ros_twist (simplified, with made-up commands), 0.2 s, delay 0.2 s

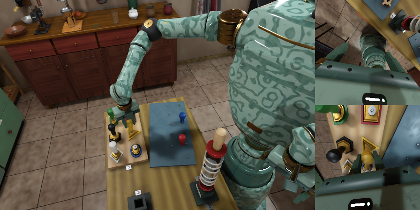R 450 -430 103, 0 0 -100, -99 17 0, 32. L 282 157 220, 4 0 -100, 0 -100 0, 110. Base. Camera 687 140 810, -42 -58 -70, -78 63 -6

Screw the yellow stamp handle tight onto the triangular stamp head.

right_twist: {linear: {x: 0.000, y: 0.000, z: -0.002}, angular: {x: 0.00, y: 0.00, z: 0.00}}
right_gripper: {position: 0.045}
left_twist: {linear: {x: 0.000, y: 0.000, z: 0.000}, angular: {x: 0.00, y: 0.00, z: 0.00}}
left_gripper: {position: 0.110}
cmd_vel: {linear: {x: 0.000, y: 0.000}, angular: {z: 0.00}}
